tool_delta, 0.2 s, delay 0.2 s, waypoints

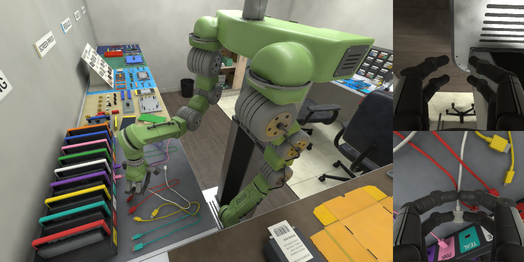R -199 634 404, -3 100 -9, -18 -9 -98, 0, tips 19 -7 130, 18 7 131, -18 13 129, -18 -14 130. L 239 1033 398, 25 96 9, -35 0 94, 30, tips 18 23 147, 18 -23 147, -18 -23 147, -18 23 147. Base. Camera 1495, 3 63 78, 100 -4 0

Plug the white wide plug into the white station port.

R503487519501500503500t500517487i500474478m500475482r500527482 L499500500500500500499t500500499i500500500m500500500r500500501 B499499500
